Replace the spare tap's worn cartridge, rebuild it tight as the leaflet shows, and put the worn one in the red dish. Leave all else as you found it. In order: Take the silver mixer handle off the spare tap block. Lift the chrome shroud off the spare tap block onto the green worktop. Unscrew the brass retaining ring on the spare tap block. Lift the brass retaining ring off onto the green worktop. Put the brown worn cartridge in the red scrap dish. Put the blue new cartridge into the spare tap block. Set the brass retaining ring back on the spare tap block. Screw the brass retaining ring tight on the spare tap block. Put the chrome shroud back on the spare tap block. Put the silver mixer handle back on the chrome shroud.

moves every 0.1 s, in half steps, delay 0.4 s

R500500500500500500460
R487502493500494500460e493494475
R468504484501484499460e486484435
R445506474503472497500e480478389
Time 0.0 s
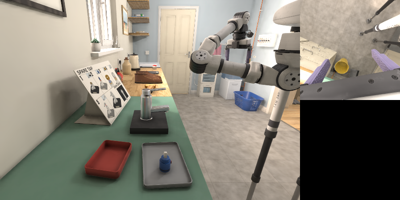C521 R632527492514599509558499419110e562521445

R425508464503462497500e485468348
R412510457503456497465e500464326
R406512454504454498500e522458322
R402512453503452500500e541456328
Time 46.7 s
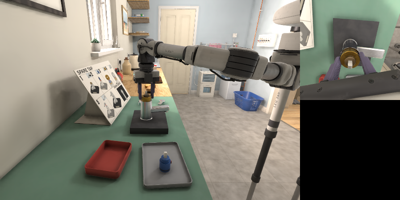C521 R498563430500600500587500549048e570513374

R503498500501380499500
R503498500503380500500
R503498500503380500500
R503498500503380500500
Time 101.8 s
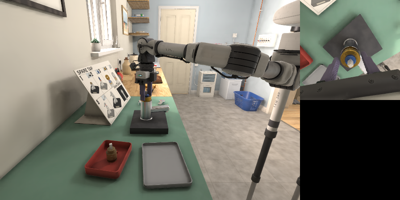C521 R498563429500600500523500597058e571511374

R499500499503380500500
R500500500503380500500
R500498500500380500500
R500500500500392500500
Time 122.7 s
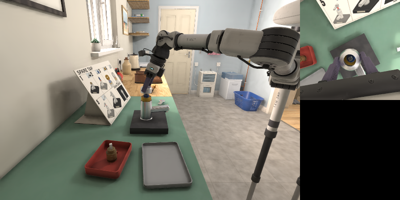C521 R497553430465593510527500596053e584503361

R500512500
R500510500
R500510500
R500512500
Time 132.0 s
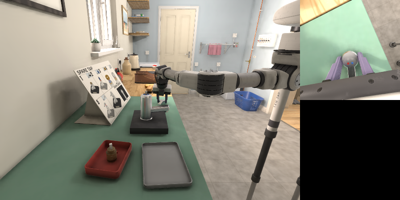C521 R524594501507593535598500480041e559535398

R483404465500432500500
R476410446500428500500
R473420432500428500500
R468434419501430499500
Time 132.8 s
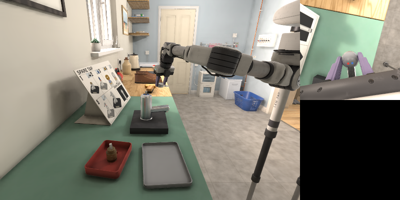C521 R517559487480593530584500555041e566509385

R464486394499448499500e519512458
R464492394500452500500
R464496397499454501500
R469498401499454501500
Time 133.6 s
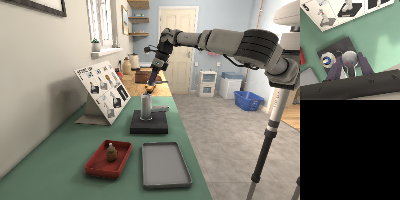C521 R502549443465593506516500599041e579502367

hold
R500500500
hold
hold
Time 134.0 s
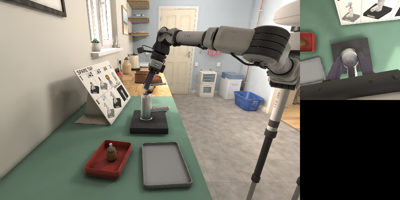C521 R497549430464593498494500600041e581501365

R500504500
R500508500
R500510500
R500510500
R500510500
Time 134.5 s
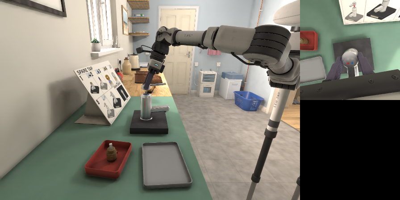C521 R497549429465594498494500600041e581501365

R500510500
R500510500
R500512500
R500512500
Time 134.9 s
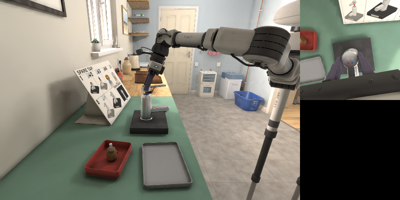C521 R497552429465594498494500600041e580502365

R500510500
R501510501
R501512501
R500518500
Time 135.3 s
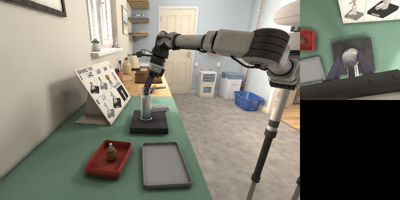C521 R497554429465594498494500600041e580503364

R500522500
hold
hold
R499510501
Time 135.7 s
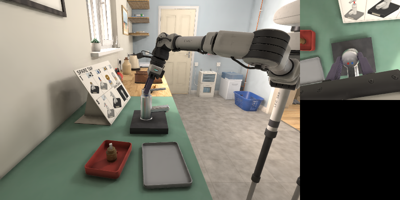C521 R497555429464593498494500600041e580503364

R499502501501498499519
R500500503
hold
hold
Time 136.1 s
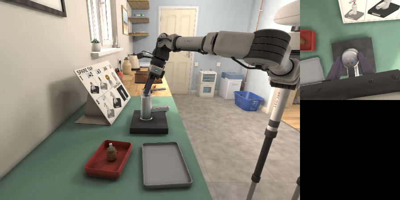C521 R497555429464593497494500600041e580503364

hold
hold
hold
hold
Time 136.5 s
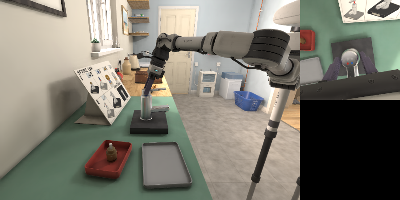C521 R497555430464593498493500600060e580503364

R501496499
R501480499
R500462500
R507442501e504484504
R517430499e503498497
R531432496e509498490
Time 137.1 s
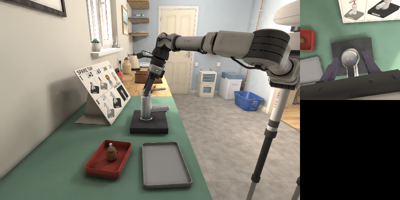C521 R498554429464593498493500600060e581503364

R541442497e512498487
R538456497e508504488
R527470497e505504491
R514486499
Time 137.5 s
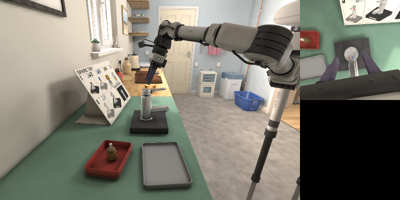C521 R502538429464593498493500600060e582501364

hold
hold
hold
hold
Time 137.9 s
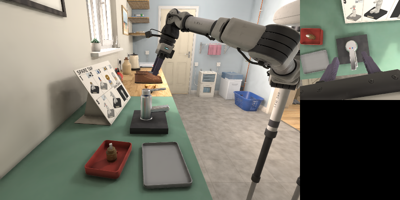C521 R507533429464593498493500600060e584501362

hold
hold
hold
hold
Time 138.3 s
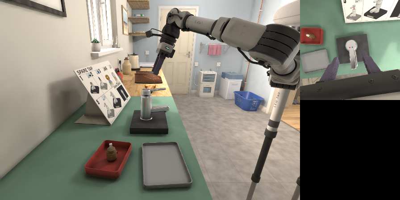C521 R507533429464593498493500600060e584501362

hold
hold
hold
hold
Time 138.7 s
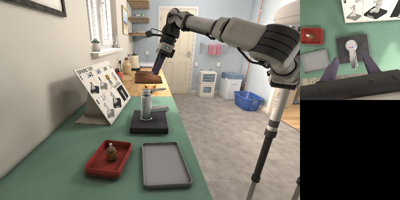C521 R507533429464593498493500600060e584501362

done
